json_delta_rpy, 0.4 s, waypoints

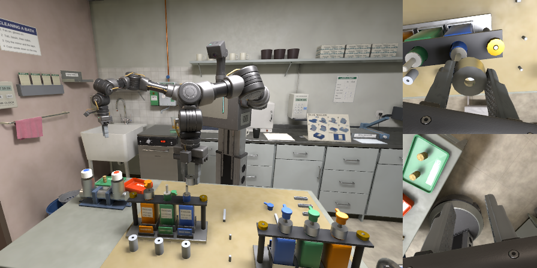R 578 -469 253, 0 1 -100, -25 -97 -1, 38. L 649 281 229, 0 0 -100, -23 97 0, 37. Base. Camera 1114 702 553, -75 -61 -25, -63 78 0

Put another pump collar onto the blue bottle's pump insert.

{"right": {"position": {"x": -0.1, "y": -0.1, "z": -0.1}, "rotation": {"roll": -0.1, "pitch": 0.0, "yaw": 0.0}}, "left": {"position": {"x": 4.6, "y": -16.4, "z": -8.3}, "rotation": {"roll": 0.0, "pitch": 0.0, "yaw": 0.6}, "grip": 0.00}}
